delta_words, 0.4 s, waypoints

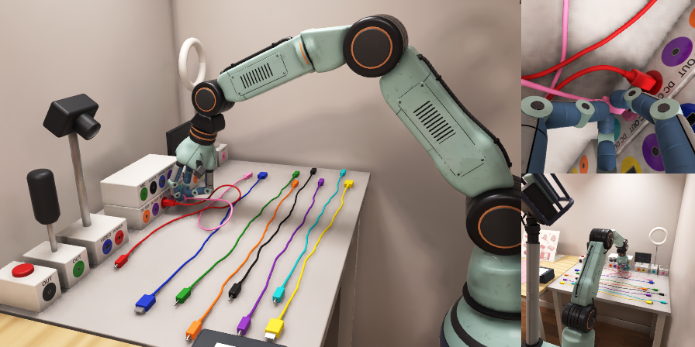R -185 415 989, -33 94 11, -89 -35 29, 5, tips 0 -8 133, 12 4 145, -12 4 145. Base. Camera 446, -1 35 94, 100 2 0

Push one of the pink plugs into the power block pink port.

R left 9 up 1 away 3 tipaway 0 close 5t500501499i480492487m520492487
